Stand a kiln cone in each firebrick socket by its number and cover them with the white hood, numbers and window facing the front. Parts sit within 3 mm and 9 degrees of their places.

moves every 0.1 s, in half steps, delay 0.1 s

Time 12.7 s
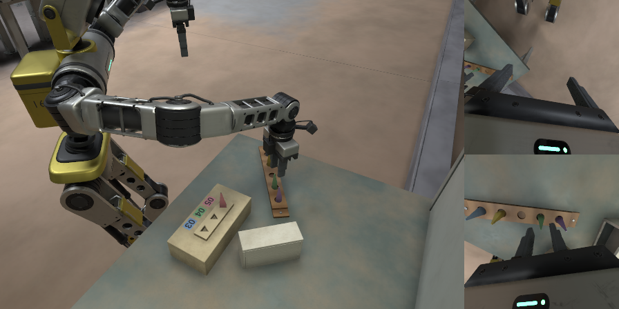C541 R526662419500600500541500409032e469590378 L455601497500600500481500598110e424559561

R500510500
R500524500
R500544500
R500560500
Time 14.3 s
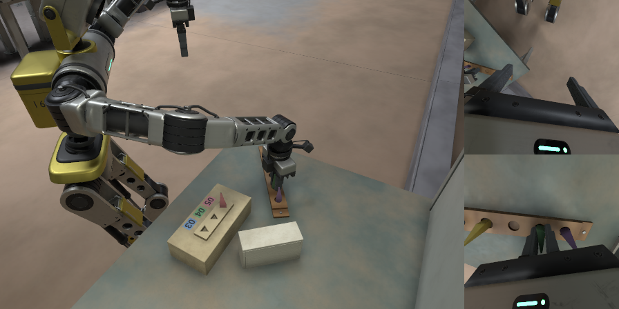C541 R526679419500600500541500409015e471597380 L455601497500600500481500598110e424559561

hold
R500492500
R500480500
R500452500
R499428498
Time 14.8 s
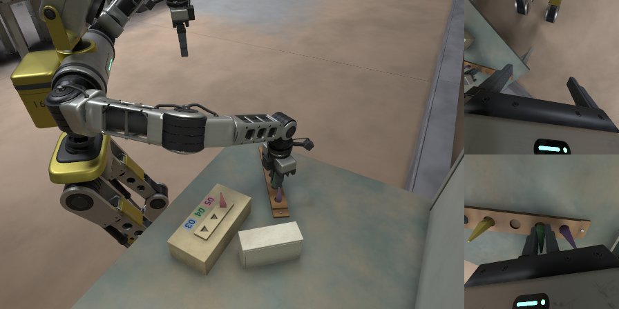C541 R526676419500600500541500409015e471596380 L455601497500600500481500598110e424559561

R494414494500498500500
R487416487498494501500
R467434469498486501500
R446456452501478502500
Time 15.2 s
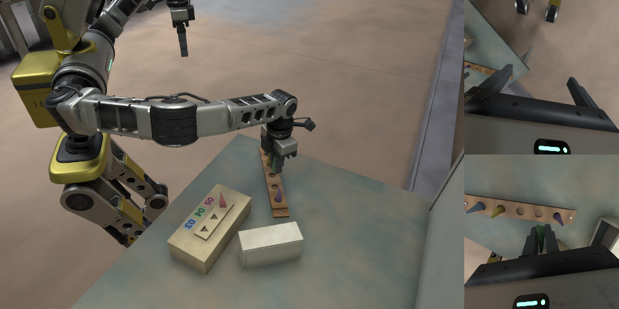C541 R524658416500600500545499410015e468588376 L455601497500600500481500598110e424559561

R434470441501474502500
R429476437500472500500
R426478434498472501500e432496425
R425478432499470503500e429502430
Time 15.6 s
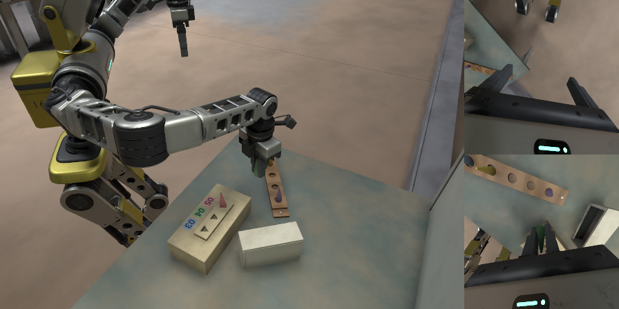C541 R509651403501600500561499421015e456585359 L455601497500600500481500598110e424559561

R426476434499470503500
R426478434500470500500
R426480434500470500500
R430484436499472503500
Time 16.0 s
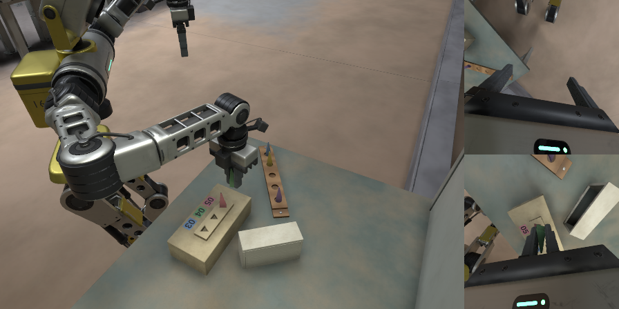C541 R493646389501600500578499437015e439588344 L455601497500600500481500598110e424559561

R445504450499478503500
R463530467498486501500
R482556483
R496568493
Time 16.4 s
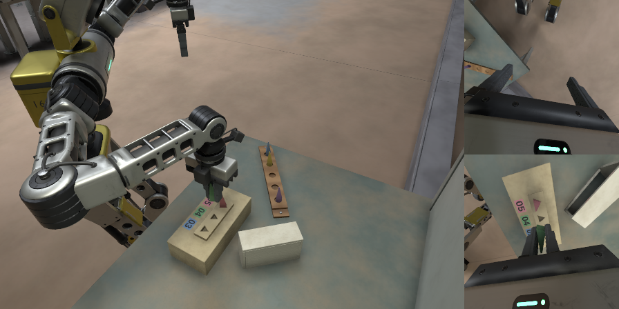C541 R482649380500600500586500449015e425596337 L455601497500600500481500598110e424559561

R501558497
R500538500500498500500
R500516500
R500504500
